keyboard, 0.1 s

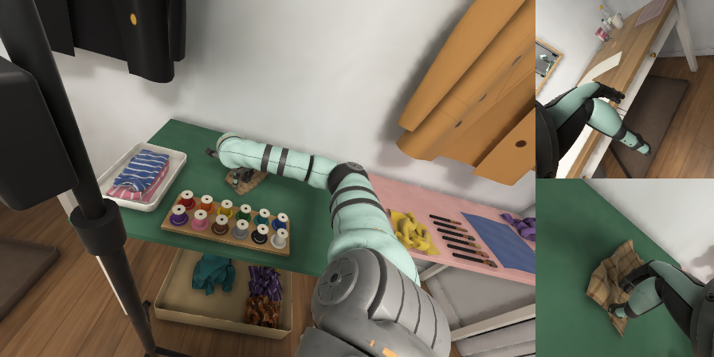R 36 483 533, -1 100 -1, 57 1 82, 32, tips 12 15 105, 18 60 105, 4 59 105. L -540 329 32, 0 100 0, 89 0 -45, 81, tips 13 10 103, 18 -89 104, 3 -89 105. Base. Head -55 30. Camera 497, 17 63 76, 97 -26 0

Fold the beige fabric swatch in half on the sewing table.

R> a1 s1 x9 index 0 -1 0 middle 0 -1 0
